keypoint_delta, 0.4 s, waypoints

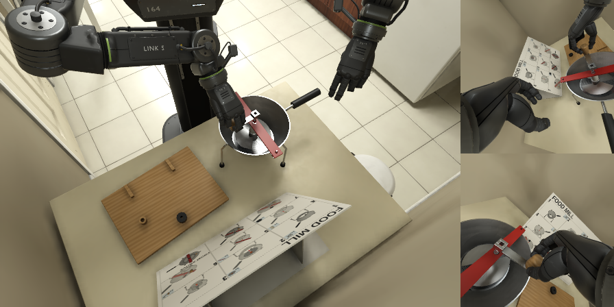R 0 644 435, 4 100 -1, 54 -4 -84, 17, tips 13 23 105, 20 53 106, 6 53 105, -8 35 50, -18 34 45. L 239 552 468, 0 100 0, 42 0 91, 36, tips 12 -15 105, 20 -64 105, 5 -64 106, -8 -34 56, -18 -33 50. Base. Camera 857, -1 88 47, 100 1 0

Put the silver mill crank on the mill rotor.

R499507498510499492494501515t500508498i500497500m500496499r500499501l500500500 L499500500503499504499499496t500500500i500500501r500500500l500500500 B499500500
